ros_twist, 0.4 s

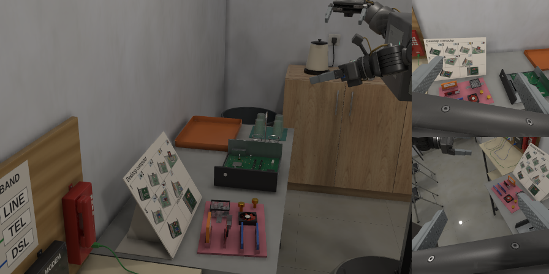R 324 28 669, 26 83 -50, 95 -30 0, 110. L 428 459 550, 89 -30 -35, -36 -93 -11, 110. Base. Camera 566 1909 893, 13 -93 -35, -99 -14 1

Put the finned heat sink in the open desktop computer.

right_twist: {linear: {x: 0.001, y: -0.003, z: 0.000}, angular: {x: 0.00, y: 0.00, z: 0.00}}
right_gripper: {position: 0.110}
left_twist: {linear: {x: 0.003, y: -0.003, z: 0.002}, angular: {x: 0.00, y: 0.00, z: 0.00}}
left_gripper: {position: 0.110}
cmd_vel: {linear: {x: 0.159, y: -0.015}, angular: {z: -0.484}}
